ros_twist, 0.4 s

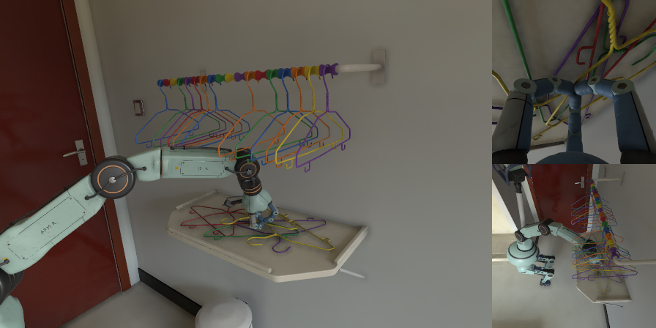R 626 -338 25, 37 6 -93, 92 10 37, 1, tips 0 -8 133, 7 6 133, -7 6 133. Base. Camera -114 -880 490, 75 61 -27, 61 -79 -7

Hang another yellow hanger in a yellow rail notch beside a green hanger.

twist: {linear: {x: 0.020, y: 0.040, z: 0.050}, angular: {x: 0.21, y: -0.61, z: -0.15}}
gripper: {position: 0.000}
thumb: {thumb_x: 0.000, thumb_y: 0.006, thumb_z: -0.005}
index: {index_x: -0.009, index_y: -0.003, index_z: -0.006}
middle: {middle_x: 0.008, middle_y: -0.006, middle_z: -0.006}
cmd_vel: {linear: {x: 0.000, y: 0.000}, angular: {z: 0.000}}
